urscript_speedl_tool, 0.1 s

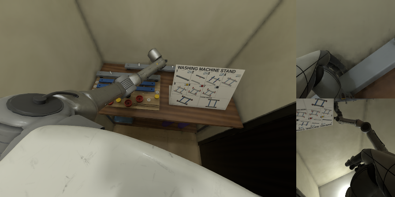R 279 526 -154, 50 -82 28, -60 -9 80, 104, tips 9 -10 133, 25 112 135, 7 113 135, -11 113 131. L 69 660 738, -1 100 1, -11 1 -99, 44, tips 14 -22 134, 25 -82 135, 7 -82 135, -11 -83 131. Base. Camera 718, 0 85 52, 100 0 0

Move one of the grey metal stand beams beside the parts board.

speedl(in_tool([0.000, 0.000, 0.000, 0.00, 0.00, 0.00]), a=5) # right
rq_move(0) # right
set_thumb([0.000, 0.000, 0.000]) # right
set_index([0.000, 0.000, 0.000]) # right
set_middle([0.000, 0.000, 0.000]) # right
set_ring([0.000, 0.000, 0.000]) # right
speedl(in_tool([-0.176, 0.136, -0.133, 0.00, 0.00, 0.00]), a=5) # left
rq_move(184) # left
set_thumb([-0.001, 0.023, 0.011]) # left
set_index([-0.001, -0.025, 0.007]) # left
set_middle([0.000, 0.000, 0.000]) # left
set_ring([0.000, 0.000, 0.000]) # left
set_base([0.000, 0.000, 0.00])
